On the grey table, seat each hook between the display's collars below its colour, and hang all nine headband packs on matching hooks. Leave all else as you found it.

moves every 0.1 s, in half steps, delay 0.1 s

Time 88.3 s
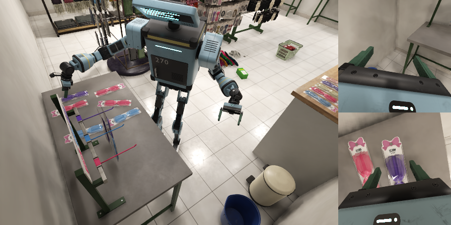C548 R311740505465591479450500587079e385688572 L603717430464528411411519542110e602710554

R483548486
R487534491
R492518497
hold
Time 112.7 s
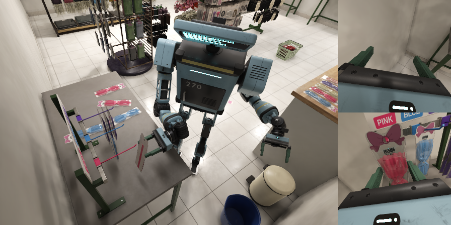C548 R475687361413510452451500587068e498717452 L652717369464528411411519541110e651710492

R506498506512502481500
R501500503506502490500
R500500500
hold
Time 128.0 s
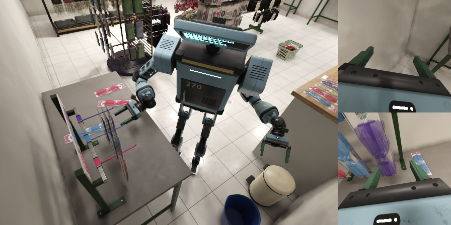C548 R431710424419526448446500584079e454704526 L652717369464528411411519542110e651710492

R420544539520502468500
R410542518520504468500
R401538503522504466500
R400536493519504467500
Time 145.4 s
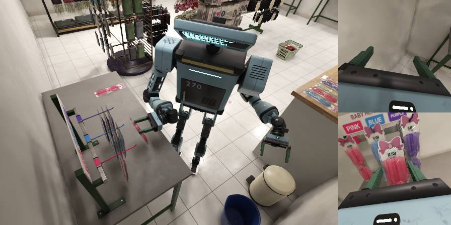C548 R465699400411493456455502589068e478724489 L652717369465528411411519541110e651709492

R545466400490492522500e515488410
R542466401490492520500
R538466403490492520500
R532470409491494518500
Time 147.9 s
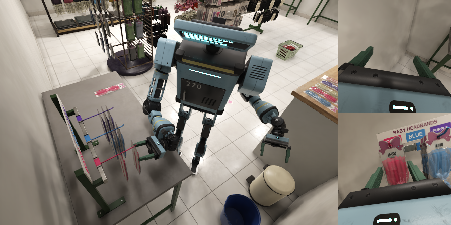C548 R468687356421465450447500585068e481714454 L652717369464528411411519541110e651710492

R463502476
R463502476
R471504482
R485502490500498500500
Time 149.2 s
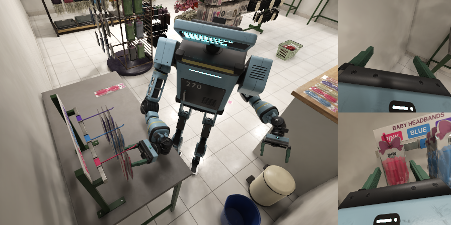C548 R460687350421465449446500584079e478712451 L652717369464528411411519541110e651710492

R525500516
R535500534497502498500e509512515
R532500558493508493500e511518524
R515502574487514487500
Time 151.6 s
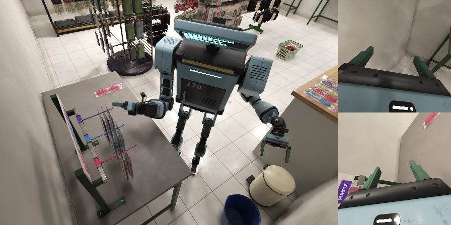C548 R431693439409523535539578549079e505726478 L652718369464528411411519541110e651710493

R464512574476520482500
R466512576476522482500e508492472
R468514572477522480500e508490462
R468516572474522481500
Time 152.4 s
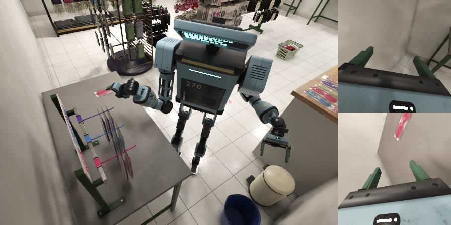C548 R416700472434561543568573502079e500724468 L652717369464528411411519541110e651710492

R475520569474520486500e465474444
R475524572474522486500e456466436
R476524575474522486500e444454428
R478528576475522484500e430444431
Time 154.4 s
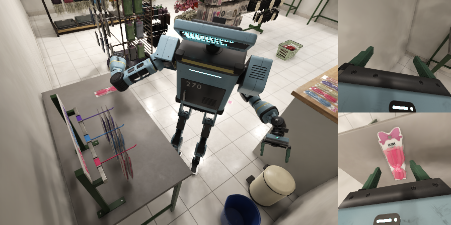C548 R400737544475596483556500417079e430683478 L652717369464528411411519541110e651710492

R502500501
hold
R499510497
R496526495
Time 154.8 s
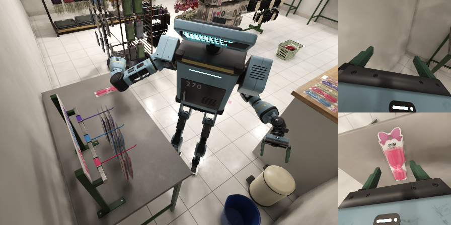C548 R400737544475596484556500417079e430683478 L652717369464528411411519541110e651710492

R494542491
R492556490
R490556489
R490544494
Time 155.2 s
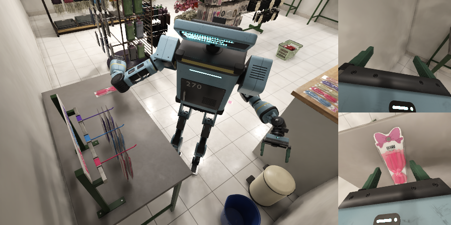C548 R399745542476596484556500417079e432686477 L652717369464528411411519541110e651710492

R493528496
hold
hold
hold
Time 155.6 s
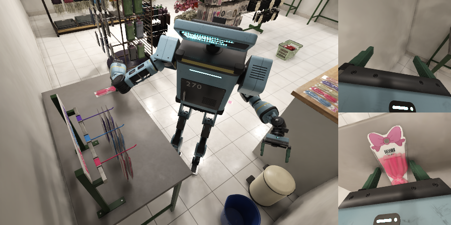C548 R397751542476596484556500417079e433687477 L652717369464528411411519541110e651710492

R498504499500500500497
hold
R497504501500500500497
Re497494498
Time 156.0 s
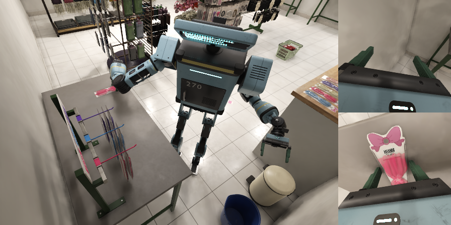C548 R397751541476596483556499417074e433687478 L652718369464528411411519541110e651710492

R500504500502500501497
hold
R497504501500500500497
hold
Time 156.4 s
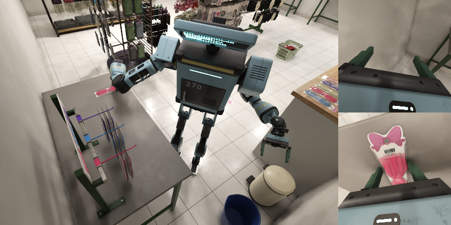C548 R397751541476596483556499417070e433687477 L652717369464528411411519541110e651710492

hold
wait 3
Re506508499
Re513520499
Re519530500
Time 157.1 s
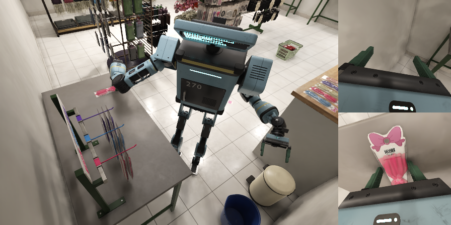C548 R397751541476596483556499417069e433687478 L652717369464528411411519541110e651710492

R500500500e521530501
R500482500e511514498
R500462496502498501500
R501448479510488499500
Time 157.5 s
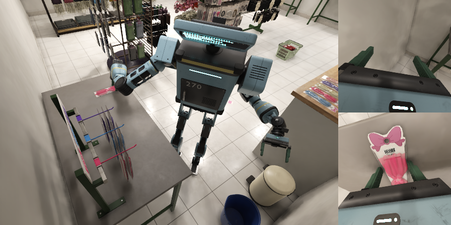C548 R397750541476596483556499417069e436692478 L652717369464528411411520541110e651710492

R501446461518478497500
R503448447523472498500
R503452447524470499500
R503456450525470502500
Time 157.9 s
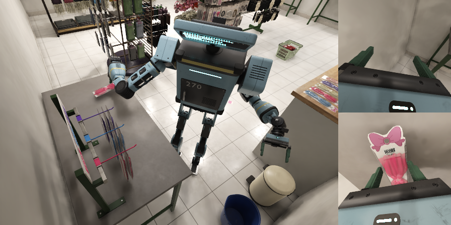C548 R398739534479597492566508426069e440693468 L652717369465528411411520541110e651710492

R503456450524470503500
R503456447524470503500e542510449
R503458447524470503500e542508453
R503458447521470504500
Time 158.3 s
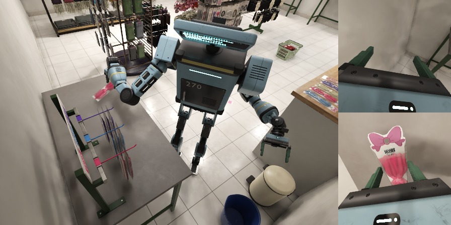C548 R398729523478597505581522445069e449696456 L652717369465528411411520541110e651710492

R501458446521470504500
R503458447523470505500
R502458444523468505500
R502458444523468505500
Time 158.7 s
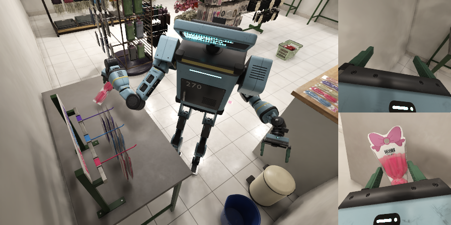C548 R399720512472595516590532469069e459699448 L652717369465528411411520541110e651710492

R504460446520468506500
R505460444520470506500
R506462442521470504500
R506462439521468504500e545506481
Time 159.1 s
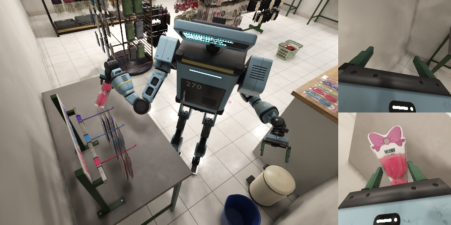C548 R400710500464590524592538497069e469702443 L652717369465528411411519541110e651710492

R507462441523468505500e544504483
R507462441523470505500
R510466440521470504500
R514468438520468506500
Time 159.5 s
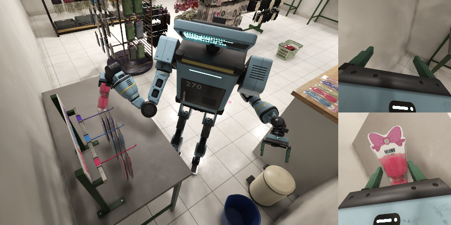C548 R401702487454584529589539525069e479703440 L652717369465528411411519541110e651710492

R517470437522468507500
R521474437521470508500
R525478438521470508500e552522515
R531482437520468510500e558526521
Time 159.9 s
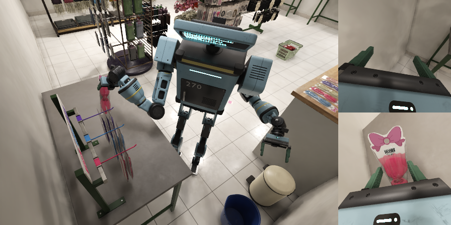C548 R404695473443577530578537551069e490706439 L652717369465528411411519541110e651710492

R535484434520468510500e556530531
R540488433519468512500e546540551
R545492434517468514500e535546568
R550498432517468514500e527548577
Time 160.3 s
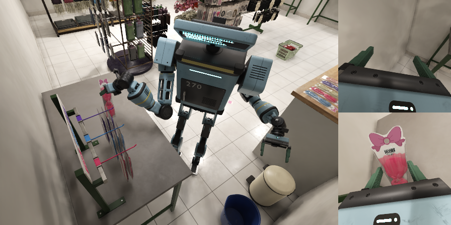C548 R412691459431567526560533573069e501713446 L652717369465528411411519541110e651710492

R556500431516468512500e519540578
R561500427515468514500e515532574
R563500424513468513500e510524563
R563502419513468513500e501520550
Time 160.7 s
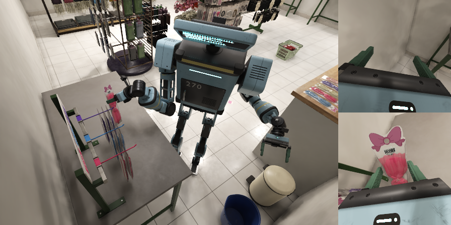C548 R424691443419556516537528589069e506721462 L652717369464528411411520541110e651710492

R567500414513466513500e498514537
R567498410511466512500e501508520
R568496408510466514500e497502508
R566496407510468514500e499500497
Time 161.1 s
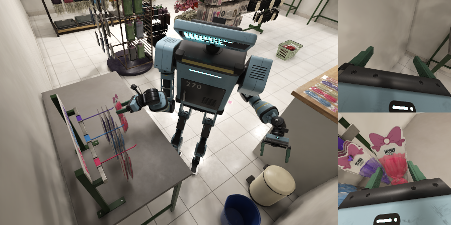C548 R438691425412547500511521597069e507724470 L652717369464528411411519541110e651710492

R566496404510468511500
R566492404508468510500e498492477
R568492406510468511500e492490476
R566494404509470513500e497490472
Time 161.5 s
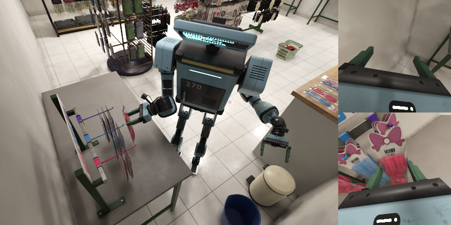C548 R453689404410540482486513598069e508723468 L652717369464528411411519541110e651710492

R567492403507470512500
R567492403507470512500e495486463
R566492404504470512500e488484464
R562494407504470512500
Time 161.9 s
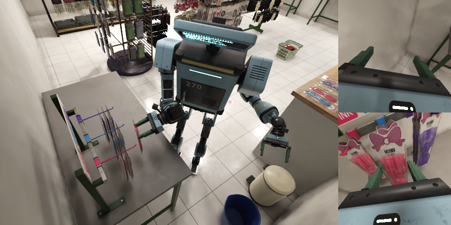C548 R468688383413534465464505593069e507721460 L652717369464528411411519541110e651710492

R555494414502472511500
R529494433502480508500
R504496457501488503500
R491498480
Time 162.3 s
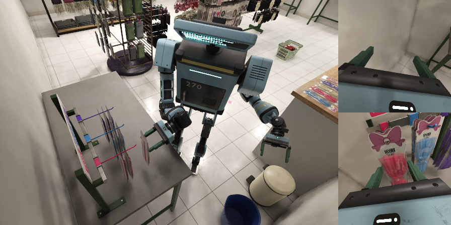C548 R478687366418528450447499585069e506717453 L652717369464528411411519541110e651710492

R494500494
hold
hold
R489506491
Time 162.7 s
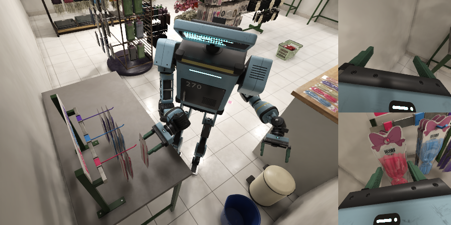C548 R477686363419528448445499584069e505716452 L652717369464528411411519541110e651710492

R480512480501502503500
R475512477
R476508482500500500500
R481504488
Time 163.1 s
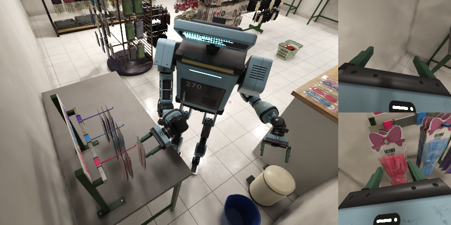C548 R474688360419527449446498584069e504716451 L652717369464528411411519541110e651710492

R487502491
R488504492
R490506494
R492506495
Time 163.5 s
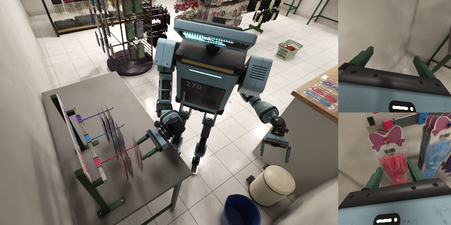C548 R470689357419527448446498584069e502715450 L652717369464528411411519541110e651710492

R492506495
R488504492
R485502490
R480502487
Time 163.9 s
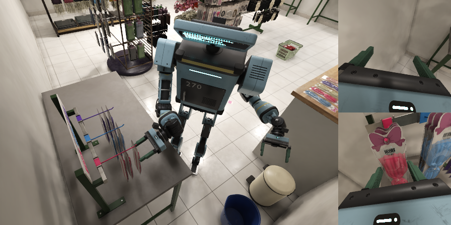C548 R468690356419527448446498584069e500715450 L652717369464528411411519541110e651710492

R476504485
R483502489
hold
R500500500
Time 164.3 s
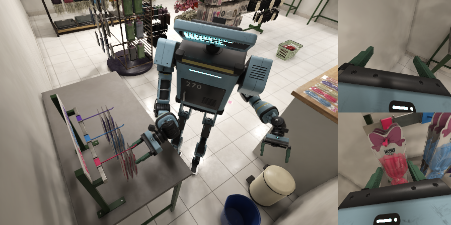C548 R464691353419527448446498584069e498714448 L652717369464528411411519541110e651710492

hold
R500500500500500500510
hold
hold
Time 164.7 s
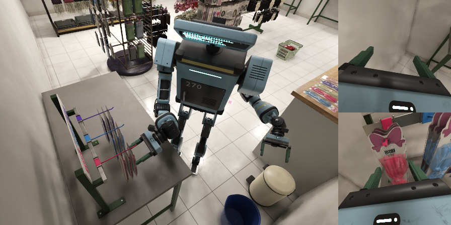C548 R464691353419527448446498584079e498714448 L652717369464528411411519541110e651710492

hold
R502500501
R515500510
R532500520
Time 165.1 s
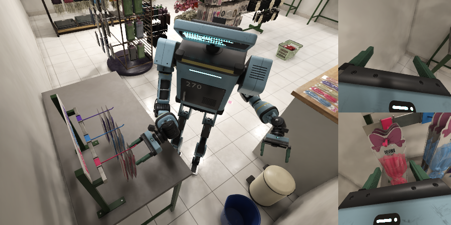C548 R464691354419527448446498584079e498714448 L652717369464528411411519541110e651710492

R551502532
R566502545
R576508551
R578512552e524516532
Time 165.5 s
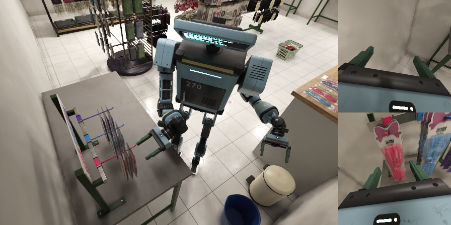C548 R476691362419527448446498584079e503717453 L652717369464528411411519541110e651710492

R575514550e509512527
R566512545e509510523
R551510535e506506513
R534506524e503504507
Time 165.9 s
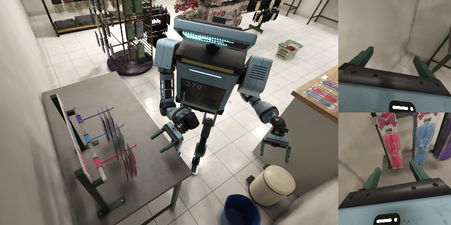C548 R492694372419527448446499584079e508720459 L652717369464528411411519541110e651709492

R517504511
hold
hold
hold
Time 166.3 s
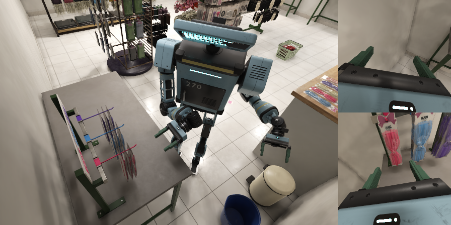C548 R495695374419527448446498584079e508720460 L652717369464528411411519541110e651710492

hold
hold
hold
hold
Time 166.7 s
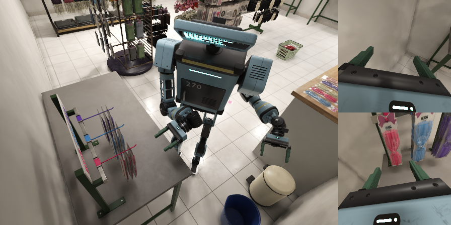C548 R495695374419527448446498584079e508720460 L652717369464528411411519541110e651710492

hold
hold
hold
hold
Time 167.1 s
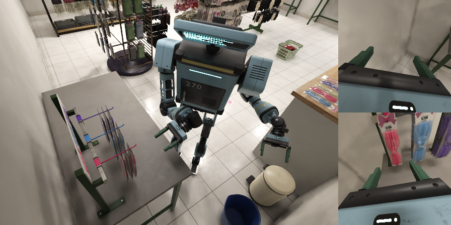C548 R495695374419527448446498584079e508720460 L652717369464528411411519541110e651710492

done
